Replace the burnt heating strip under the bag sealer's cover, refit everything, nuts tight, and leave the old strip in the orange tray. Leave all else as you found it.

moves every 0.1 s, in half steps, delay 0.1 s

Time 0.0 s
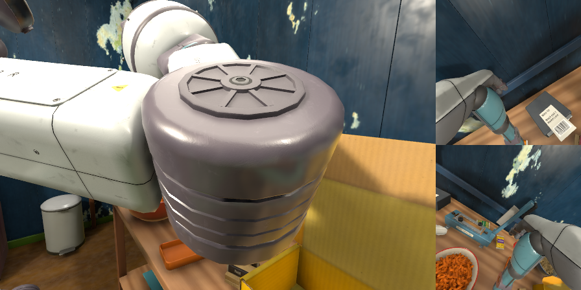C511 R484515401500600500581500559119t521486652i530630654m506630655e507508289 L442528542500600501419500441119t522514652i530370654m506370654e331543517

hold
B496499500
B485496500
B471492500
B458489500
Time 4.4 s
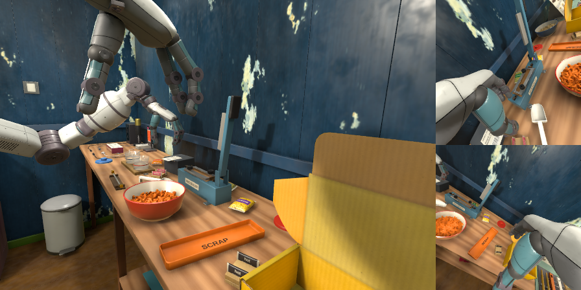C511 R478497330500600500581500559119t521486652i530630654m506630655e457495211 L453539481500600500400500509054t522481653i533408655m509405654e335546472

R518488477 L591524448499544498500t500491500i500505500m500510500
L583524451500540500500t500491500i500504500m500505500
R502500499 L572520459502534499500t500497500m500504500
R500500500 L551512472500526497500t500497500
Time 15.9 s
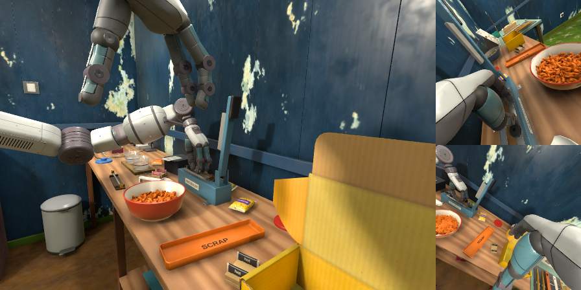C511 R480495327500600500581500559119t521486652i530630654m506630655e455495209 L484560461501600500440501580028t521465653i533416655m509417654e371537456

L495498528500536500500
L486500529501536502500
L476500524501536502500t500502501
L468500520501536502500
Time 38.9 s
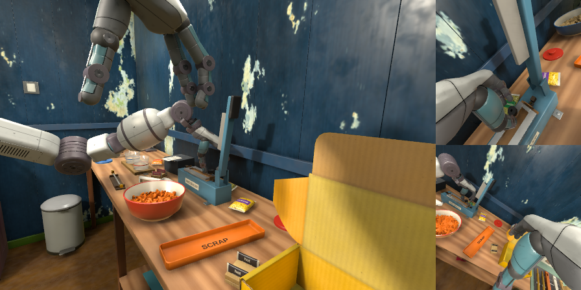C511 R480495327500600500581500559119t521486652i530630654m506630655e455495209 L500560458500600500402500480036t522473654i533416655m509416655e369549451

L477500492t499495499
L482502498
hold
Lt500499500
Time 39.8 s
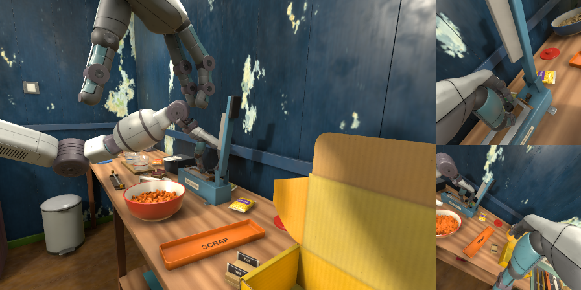C511 R480495327500600500581500559119t521486652i530630654m506630655e455495209 L497560457500600500402500480031t521468653i533416655m509416655e367550451

L523498491502522499500
L516498477502542499500
L515498472500552500500
L519500475499554498500t501496500
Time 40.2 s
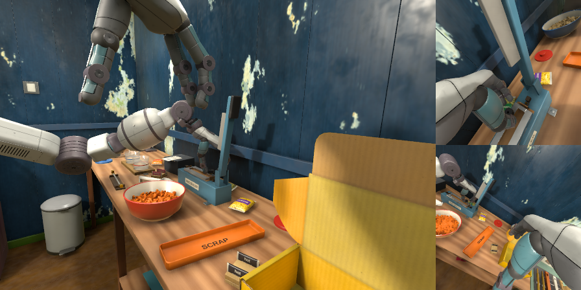C511 R480495327500600500581500559119t521486652i530630654m506630655e455495209 L501560454500600501400500501035t521472654i533416655m509416655e371547450

L521500481499554498500t501494499
L520500486500552500500t499492499
L518502495500554500500t497492499
L514500502499554498500t495493499
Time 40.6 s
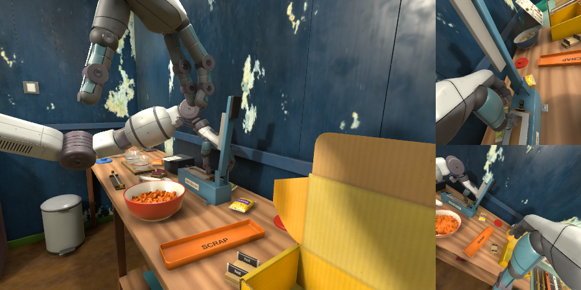C511 R480495327500600500581500559119t521486652i530630654m506630655e455495209 L504560450500600501408500538032t526469654i533416655m509416655e378540448

L505502511499554498500t493497499
L499502513500554500500t493501500i501500500
L489502512500556500500t494505501
L479502512500556500500t496508501
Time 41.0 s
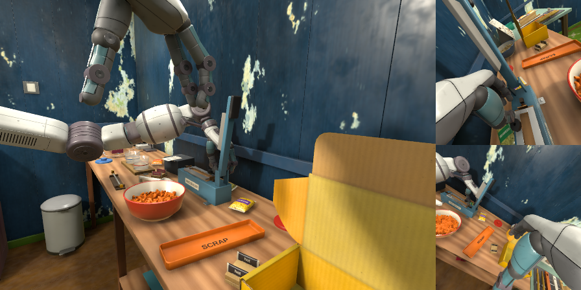C511 R480495327500600500581500559119t521486652i530630654m506630655e455495209 L506560452500600500429500570022t520459652i533417655m509416655e387529444

L474502511500554500500t500510501
L469502512501554502500t502512502
L466502507501554502500t506513503
L465502503501550502500t509509502
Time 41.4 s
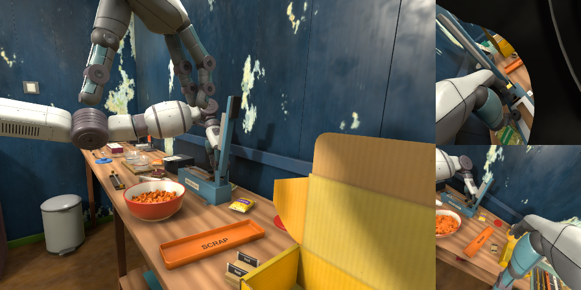C511 R480495327500600500581500559119t521486652i530630654m506630655e455495209 L501560454501600500462501593031t513467652i534415655m509416655e394518440

L472502510501532502500t511504501
L480504524t509499501i500508499
L484506523t507496500i499512498
Lt502495500i499516497
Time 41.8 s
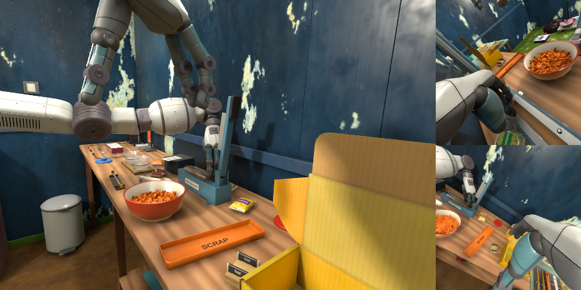C511 R480495326500600500581500559119t521486652i530630654m506630655e455495209 L498559455502600499480501598045t523474654i535404657m508414655e397513438

Lt498495499i499520496m501503499
L489506512t497496499i498523495m501504498
Lt497496499i498526494
Lt497496499i498528494m501503499
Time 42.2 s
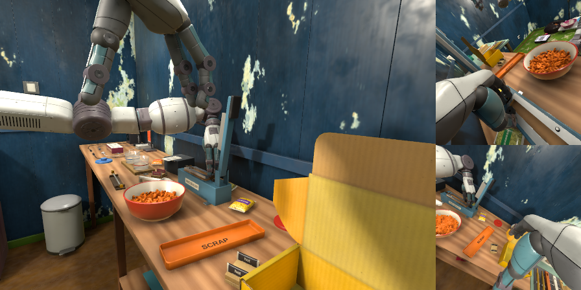C511 R480495326500600500581500559119t521486652i530630654m506630655e455495209 L498559455501600498479502598040t523470654i534403656m509416654e397512438

Li498530493m500500501
Lt499499500i499516497m500500501
Lt500500499i499508498m500503501
Lt500500499i499507498m500507500
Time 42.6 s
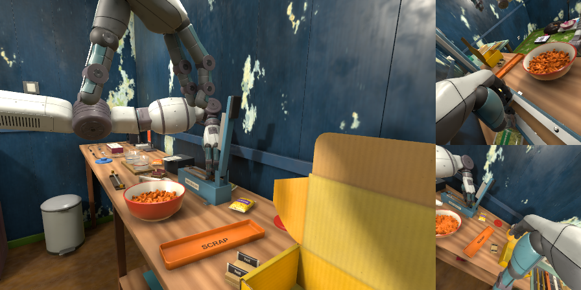C511 R480495326500600500581500559119t521486652i530630654m506630655e455495209 L497559455501600498480502598039t521470653i535403656m509417655e397512438

Lt500501500i499505499m500510500
L496504508504502502500t500502501i499501499m500506500
Li499500499m500505499
L496504505t501496499i500503499m500502498
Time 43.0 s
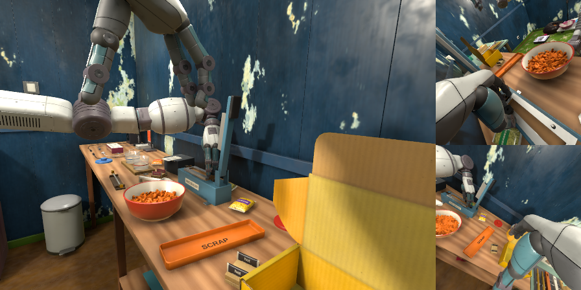C511 R480495327500600500581500559119t521486652i530630654m506630655e455495209 L497559456501600499480501598040t521471653i534398655m509425655e397512438

Lt501488497i500508499m499505497
Lt502481495i499512499m499509496
Lt501484496m499509496
Li499513499m500509496
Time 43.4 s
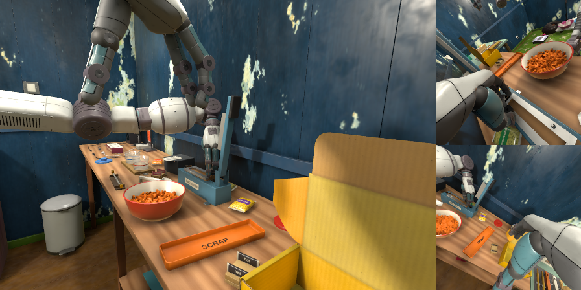C511 R480495327500600500581500559119t521486652i530630654m506630655e455495209 L497559456500600499481501598031t522463651i533398654m509426654e397512438

hold
L499502506501496502500
L499502506501478502500
L497502507503458500500t500487496
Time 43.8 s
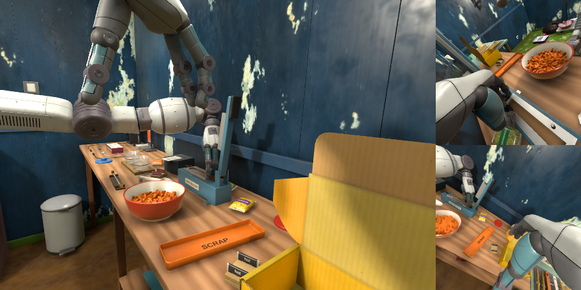C511 R480495327500600500581500559119t521486652i530630654m506630655e455495209 L497559456500600499478501597030t523463652i534399654m509427654e395515440

L496502505502438499500t500485496i499513499m499510496e420600564
L497502507500422500500
L496502505500414500500i498511499m499511496
L495502503500406500500i499506500m499513495e424598524
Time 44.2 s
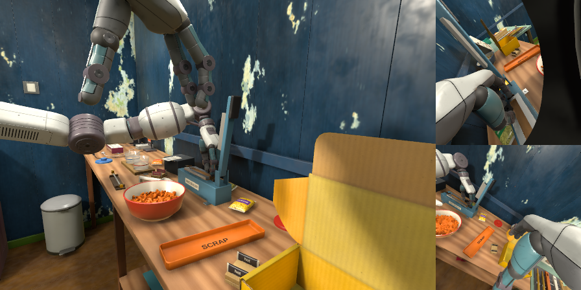C511 R480495327500600500581500559119t521486652i530630654m506630655e455495209 L497559456499600500436500577025t523461651i534405654m510425654e379534450

L495502503500402500500
L495502503500402500500m498514494
L496502501502404499500t498490497i500503499
L496504501502404499500
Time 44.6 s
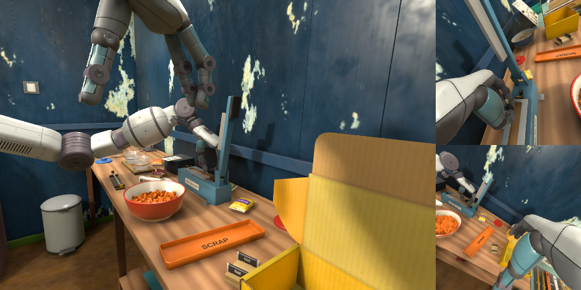C511 R480495327500600500581500559119t521486652i530630654m506630655e455495209 L497559456499600500401499517021t525459651i533410654m509425655e369548452

L496504501500402500500t496488497i500505499m500517494
L497502502501398502500
L498502501501398502500
L497502500501410502500t495489496
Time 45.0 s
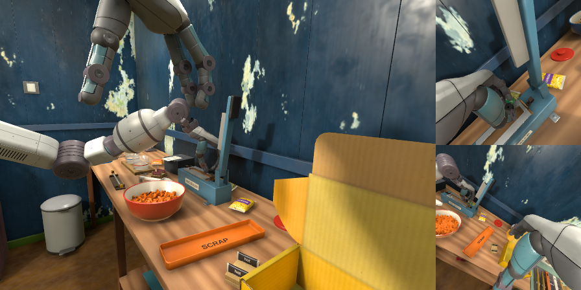C511 R480495327500600500581500559119t521486652i530630654m506630655e455495209 L497559456500600499415500448018t526459652i533414653m510425655e372553446

L497500500501428502500
L497498500504458502500t494488496
L496496501504484502500
L496498501501496502500t494485496i500502500m498518493
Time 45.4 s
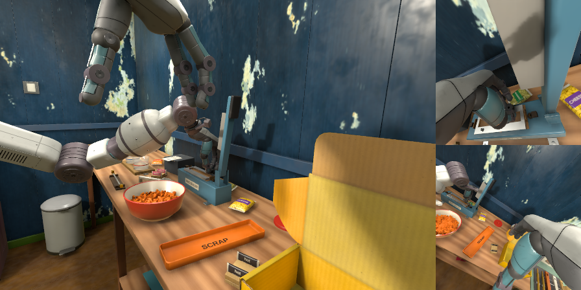C511 R480495327500600500581500559119t521486652i530630654m506630655e455495209 L497559456500600500444500417018t526459652i533415653m510426656e377552440

L496498501
hold
hold
L498488501t493486495i500501500m499519491e496482515
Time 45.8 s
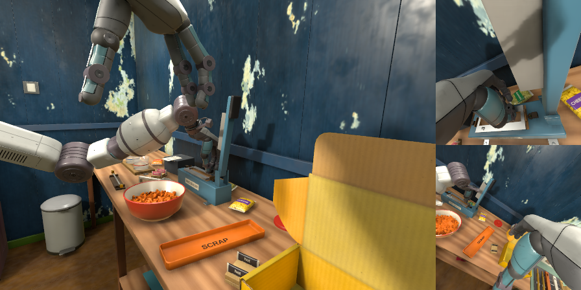C511 R480495327500600500581500559119t521486652i530630654m506630655e455495209 L497559456500600500444500417016t526458652i533417653m509426657e378552440

L493474500500500500500e493466532
L474462498500504500500e477462551
L452464495500508500500e459480553
L425478494499512498500t494486495i500499500m498517492e438508551
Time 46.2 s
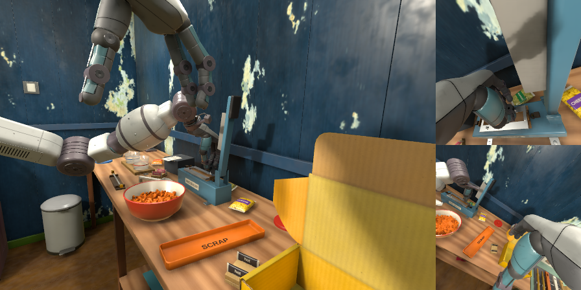C511 R480495327500600500581500559119t521486652i530630654m506630655e455495209 L494553456500600501443501418017t524460653i533418653m510427656e373546449

L404496489497516500500t494483495i500500499
L394504489498520501500
L392504488498520501500m500517492
L392506488498518501500i500500501
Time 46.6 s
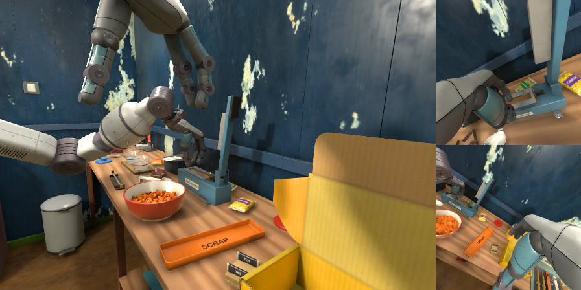C511 R480495327500600500581500559119t521486652i530630654m506630655e455495209 L474552454501600501433501426017t523460653i533418652m508427656e355554458

L392506488498518501500e405524535
L392506488498520501500
L394512489497518502500
L414538489498514504500
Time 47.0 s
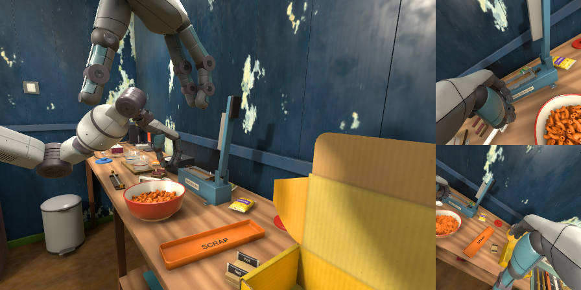C511 R480495327500600500581500559119t521486652i530630654m506630655e455495209 L451553451501600501423502436019t523462653i533417653m511427656e334559465

L439568494500510503500
L468590496498506501500
L489594498t495488496i500497500m497514494e449532487
L497578500t495493498i500494501m498512495
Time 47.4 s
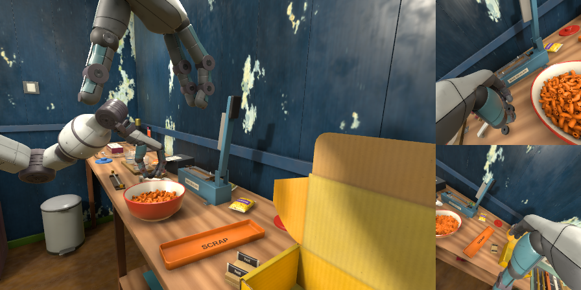C511 R480495327500600500581500559119t521486652i530630654m506630655e455495209 L440568450500600500419501441019t523462653i533417653m511427656e320567463

L498556501i500495501
L500536500t497488496i500499500m499513494
L500522500t498490497i500499500m499510495
L500510500
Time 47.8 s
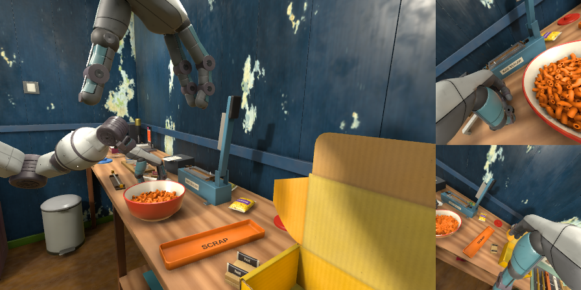C511 R480495327500600500581500559119t521486652i530630654m506630655e455495209 L440579450500600500419500441023t520464653i533413654m510428656e316570462

Lt499489497i500499500m499511495
Lt499486497i500501500m499512495
Lt500484496i500503500m498513495
Lt500487497i500502500m498510496
